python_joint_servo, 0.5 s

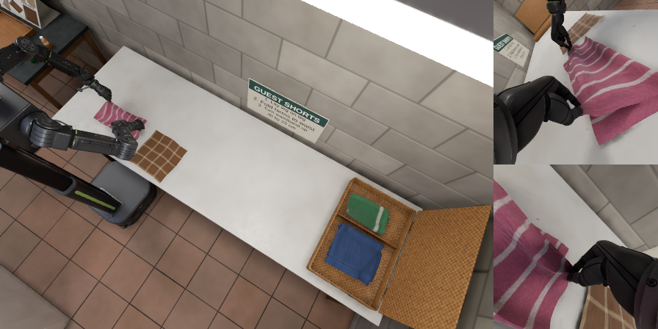R joints 36 40 -96 95 -6 -56 98, 408 -152 41, 0 0 -100, 100 -1 0, 0, tips 13 33 105, 14 44 106, 5 38 53, -9 36 47, -18 35 43. L joints 70 29 -136 72 -3 19 62, 444 142 59, 0 0 -100, -10 99 0, 0, tips 13 -36 102, 14 -48 104, 6 -38 53, -8 -36 47, -18 -35 42. Torso joints 935. Base. Camera 102 -1121 1583, 30 17 -94, 56 -83 3
right.servo_j([0.632, 0.691, -1.669, 1.650, -0.099, -0.971, 1.707])
right.gripper.move(0.000)
right.move_thumb(0.013, 0.033, 0.105)
right.move_index(0.014, 0.044, 0.106)
right.move_middle(0.005, 0.038, 0.053)
right.move_ring(-0.009, 0.036, 0.047)
right.move_little(-0.018, 0.035, 0.043)
left.servo_j([1.230, 0.514, -2.374, 1.255, -0.045, 0.323, 1.090])
left.gripper.move(0.000)
left.move_thumb(0.013, -0.036, 0.102)
left.move_index(0.014, -0.048, 0.104)
left.move_middle(0.006, -0.038, 0.053)
left.move_ring(-0.008, -0.036, 0.047)
left.move_little(-0.018, -0.035, 0.042)
torso.move(0.935)
base.move(0.000, 0.000, 0.000)

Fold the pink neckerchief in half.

right.servo_j([0.626, 0.704, -1.661, 1.780, -0.093, -1.089, 1.687])
right.move_thumb(0.017, 0.069, 0.085)
right.move_index(0.022, 0.009, 0.083)
right.move_ring(-0.009, 0.035, 0.047)
right.move_little(-0.018, 0.034, 0.043)
left.servo_j([1.381, 0.654, -2.458, 1.537, -0.074, 0.232, 1.100])
left.move_thumb(0.017, -0.061, 0.088)
left.move_index(0.020, -0.021, 0.089)
left.move_ring(-0.008, -0.036, 0.046)
left.move_little(-0.018, -0.034, 0.043)
